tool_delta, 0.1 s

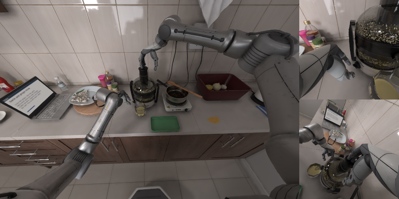R -6 271 576, 0 100 0, -89 0 47, 68, tips 12 9 134, 24 93 136, 6 93 135, -11 93 131. L -156 536 552, 49 87 10, 20 0 -98, 14, tips 15 -29 134, 16 -72 136, 6 -47 80, -11 -44 71. Base. Head -3 43. Camera 599, 0 68 73, 100 0 0

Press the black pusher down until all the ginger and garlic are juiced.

R501500503500500500499t500500500i500500500m500501500r500500500 L500500500500500500501t500500500i500499500m500500500r500500501 B500500500
